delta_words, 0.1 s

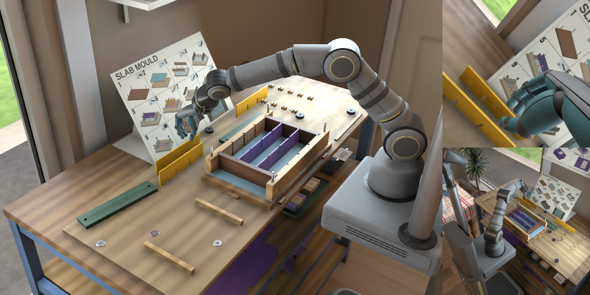R -102 761 1187, 1 100 0, -82 1 57, 15, tips 13 25 104, 18 53 105, 3 53 105. Base. Camera 879, 0 56 83, 100 1 0

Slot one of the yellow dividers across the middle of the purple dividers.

R left 28 down 24 away 26 tipleft 1 open 1t500500500m500500500 B500500500
